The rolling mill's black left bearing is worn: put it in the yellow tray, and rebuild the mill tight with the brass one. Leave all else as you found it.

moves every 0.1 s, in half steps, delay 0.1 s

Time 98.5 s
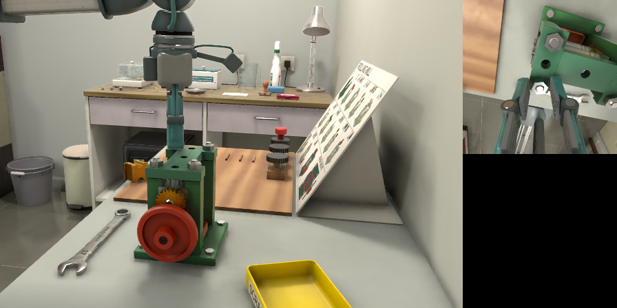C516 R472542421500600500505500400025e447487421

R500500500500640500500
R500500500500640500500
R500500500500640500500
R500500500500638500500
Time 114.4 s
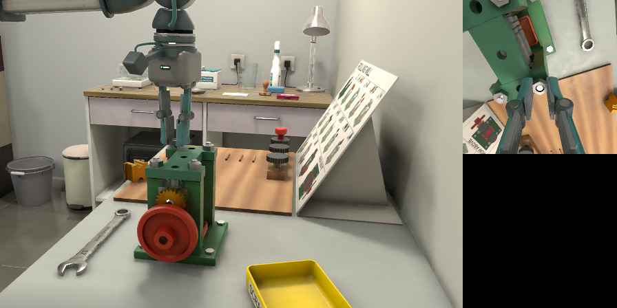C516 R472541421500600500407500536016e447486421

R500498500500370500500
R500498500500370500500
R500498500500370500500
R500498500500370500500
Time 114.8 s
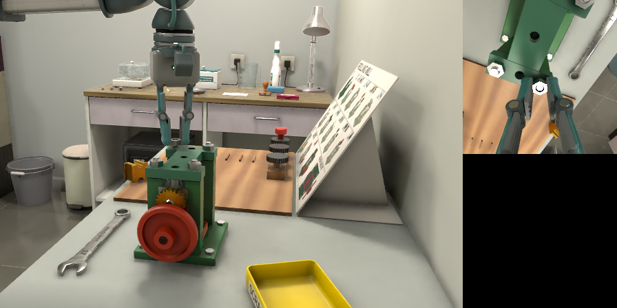C516 R472541421500600500408500462016e447486421

R500498500500370500500
R500498500500370502500
R500498500500372502500
R500498500500372500500
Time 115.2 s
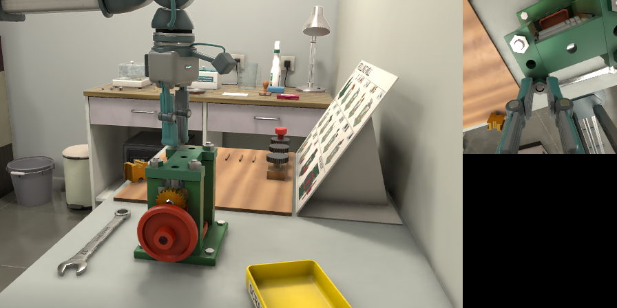C516 R472541421500600500461500408016e447486421

R500498500500370500500
R500498500500370500500
R500498500500370500500
R500498500500370500500
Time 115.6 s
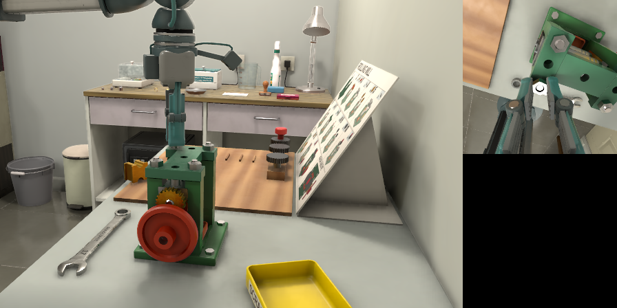C516 R472541421500600500537500407016e447486421

R500498500500370500500
R500498500500370500500
R500498500500370500500
R500498500500370500500
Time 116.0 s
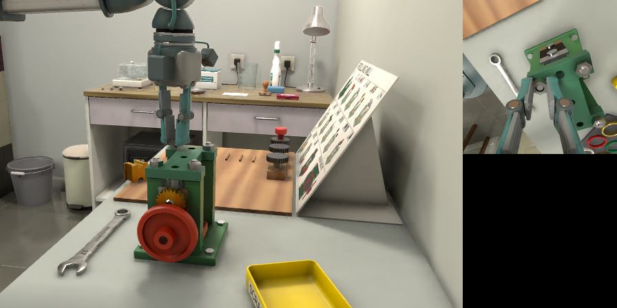C516 R472541421500600500591500459016e447486421

R500498500500370500500
R500498500500370500500
R500498500500374500500
R500498500500386500500
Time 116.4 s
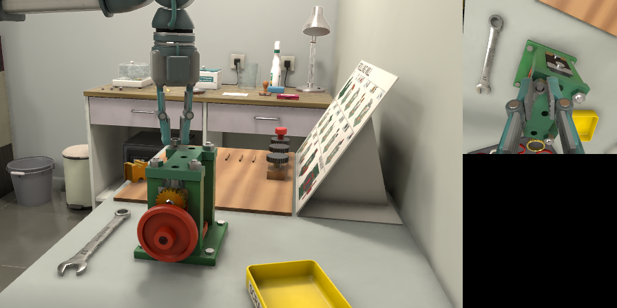C516 R472541421500600500594500535016e447486421

R500498500500404500500
R500498500500438500500
R500494500
hold
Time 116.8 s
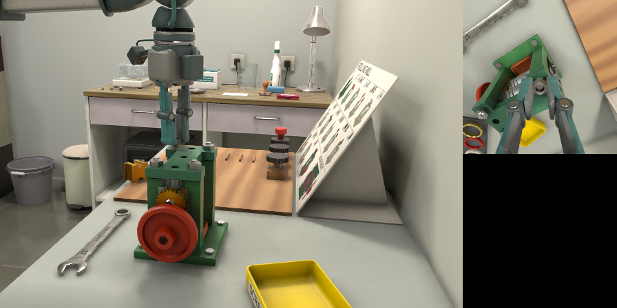C516 R472541421500600500558500581016e447486421

hold
hold
hold
R500484500
R500468502500504500500
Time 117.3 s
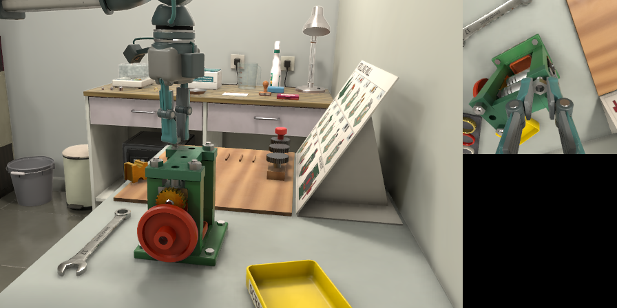C516 R472540421500600500555500584016e447485421

R504458509500524500500
R508460519500548500500
R512478528500578500500
R515496538500602500500
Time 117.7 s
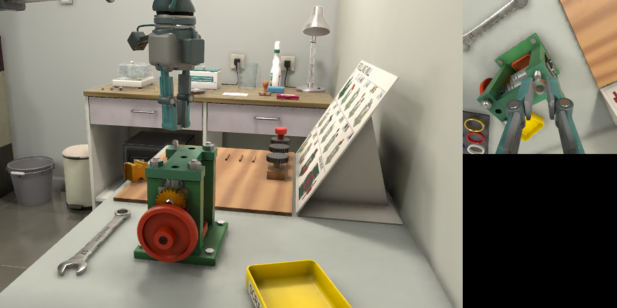C516 R473534422500600500565500576016e448480422

R517516544500618500500
R519528547500626500500
R519536547500630500500
R520540549502630500500
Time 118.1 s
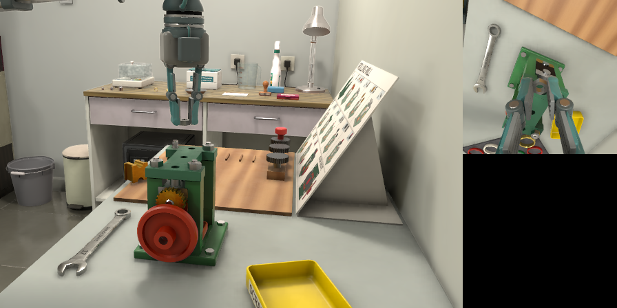C516 R475535429500600499598500521016e451481428

R519546547502632500500
R519550547500632500500
R519552547500632500500
R517554548500630500500
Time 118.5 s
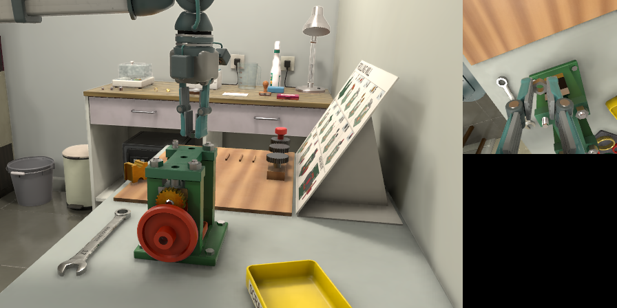C516 R479543438500600500584500446016e454487435

R517554546500626500500
R517554544500620500500
R515558538500602500500
R512562530500582500500
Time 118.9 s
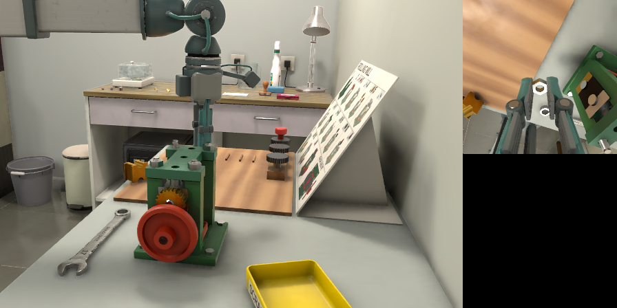C516 R482552446500600500524500403016e457496442

R508566519500552500500
R504566509500528500500
R500566502
R500564500
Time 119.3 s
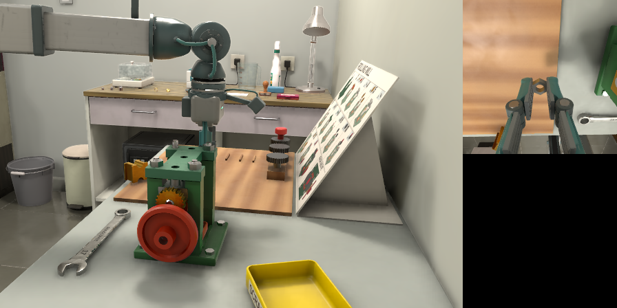C516 R484564450499600500486500401016e459505446

R500556500
R500546500
R500528500
hold
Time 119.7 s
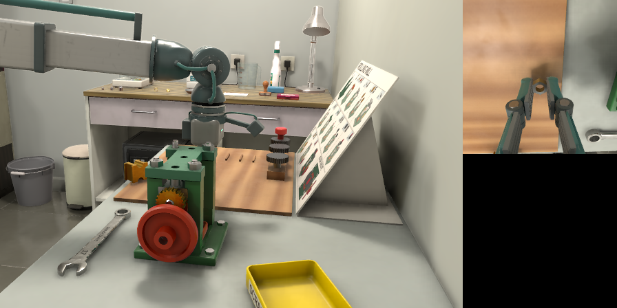C516 R484574450499600500485500401016e459514446

hold
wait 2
R500502500
R500506500
R500510500
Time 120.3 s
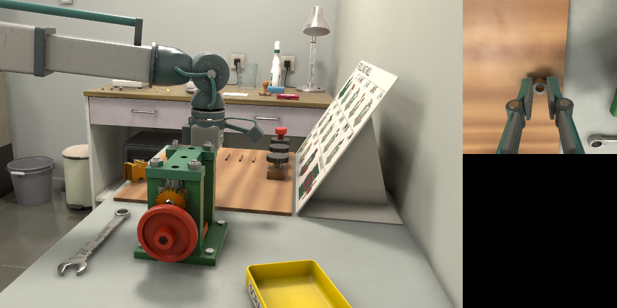C516 R484575450500600500485500401016e459516446

R500510500
hold
hold
hold
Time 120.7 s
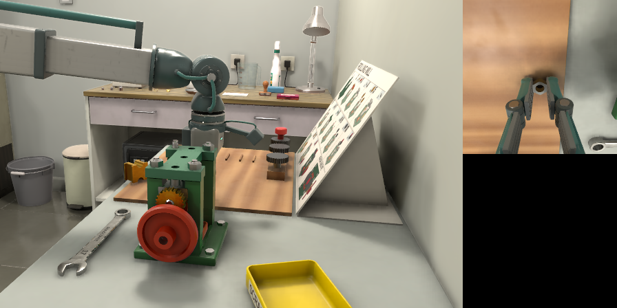C516 R484577450500600500485500401016e459517446

R500502500500500500511
hold
hold
hold
hold
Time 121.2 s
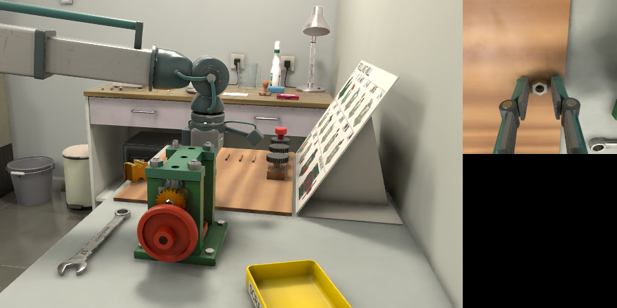C516 R484577450500600500485500401027e459517446

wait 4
R500484498
R500462498500504500500
R500430490500520498500
R500406480500542500500
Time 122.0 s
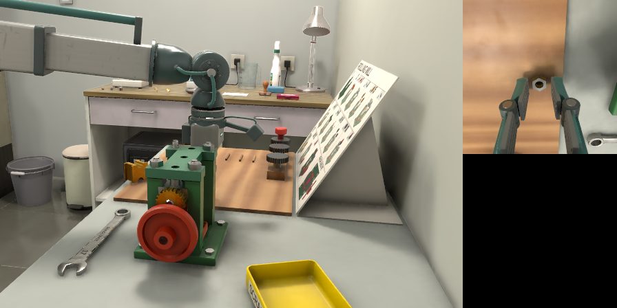C516 R484573449500600500484500401027e459515446

R503392463500572500500
R505384450500596500500
R505384440500616500500
R504386434500628500500
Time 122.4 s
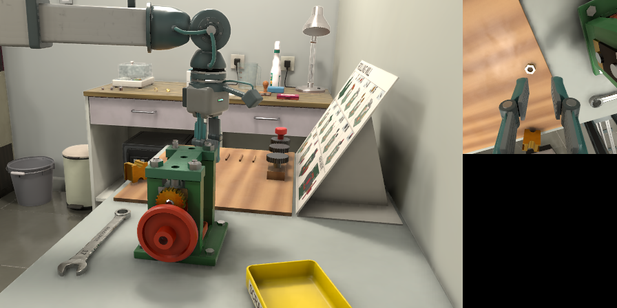C516 R484555443500600500443500418027e459500441

R505402432500634500500
R505420430500636500500
R505446432500636500500
R506468434500632500500
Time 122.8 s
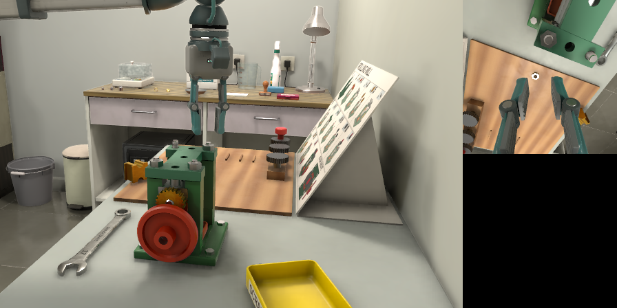C516 R485538431500600500401500483027e460484431

R505484442500616500500
R505494450498598500500
R501496465498572500500
R501498475500548500500
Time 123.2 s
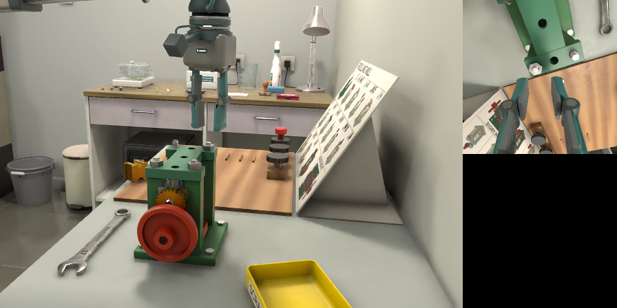C516 R486535421500600500413500548027e461480422

R500500488500526500500
R501500494
hold
hold
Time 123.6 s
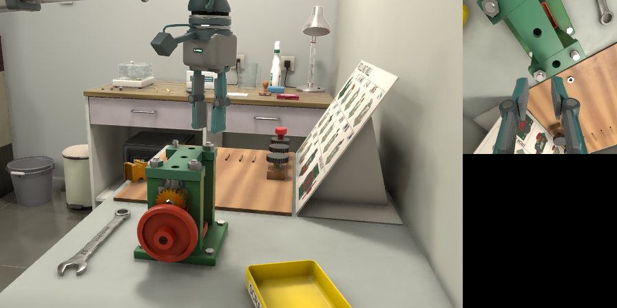C516 R486535419500600500422500562027e461480419

R500510500
R500520500
R500530500
R500534500
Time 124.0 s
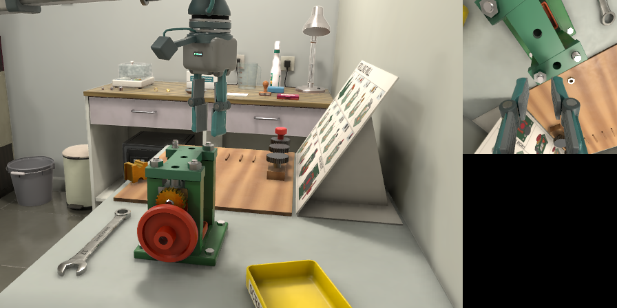C516 R486537419500600500422500562027e461481419

R500532500500502500500
R500526502
R500516502
hold
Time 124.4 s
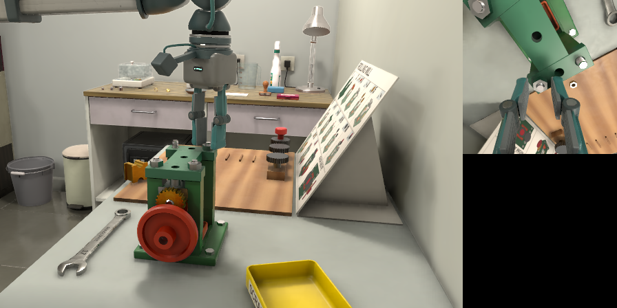C516 R486542419500600500422500563027e461486419

R500504500
R500502500500500500473
hold
hold
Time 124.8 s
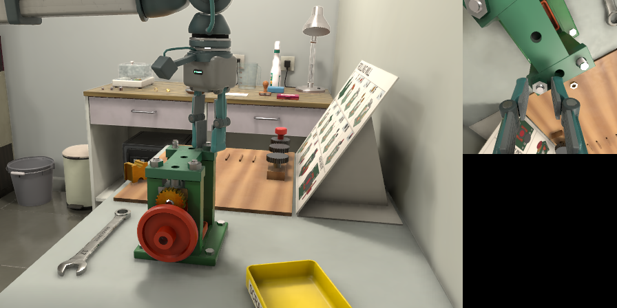C516 R486543419500600500422500563027e461487419

hold
hold
hold
hold
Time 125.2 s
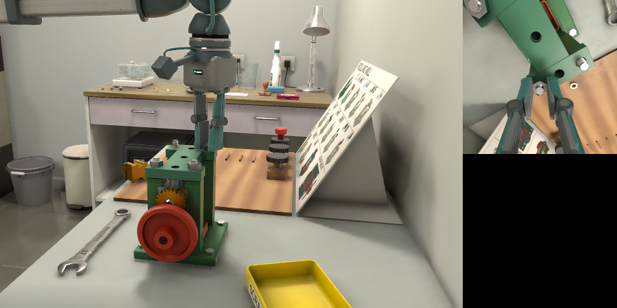C516 R486543419500600500422500563016e461487419

hold
R500500498500490500500
R500500498500480500500
R500498498500468500500
R500498500500462500500
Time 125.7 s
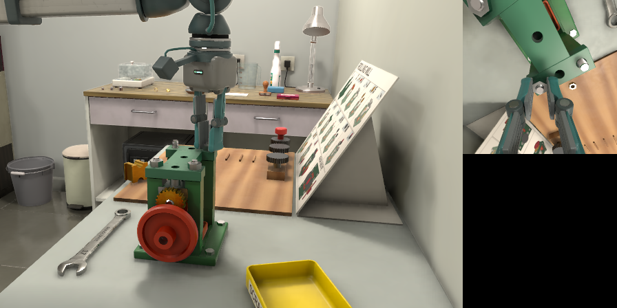C516 R486543419500600500419500559016e461487419

R500500500500456500500
R500500500500454500500
R500500500500466500500
R500500498500482500500
